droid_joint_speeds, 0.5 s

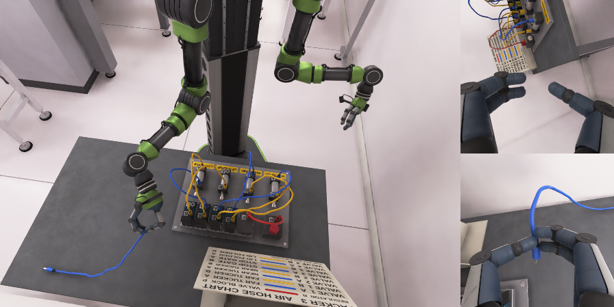R joints 55 -3 99 60 -71 41, 482 -562 167, 68 -47 -57, -57 -82 -1, 0, tips 0 -9 126, 12 4 132, -12 9 129. L joints 54 -11 112 31 -102 -114, 374 329 182, 50 -78 -38, 0 44 -90, 31, tips 0 24 129, 12 -24 130, -12 -24 130. Torso joints 751. Base. Camera 788 -397 1073, -46 22 -86, 39 92 2

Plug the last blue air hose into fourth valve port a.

[0.24, 0.03, -0.14, 0.26, -0.50, -0.55, 1.00, 0.000, 0.000, 0.000, 0.000, 0.000, 0.000, 0.000, 0.000, 0.000, 0.00, 0.00, 0.00, 0.00, 0.00, 0.00, 0.75, 0.000, 0.000, 0.000, 0.000, 0.000, 0.000, 0.000, 0.000, 0.000, 0.000, 0.000, 0.000, 0.000]
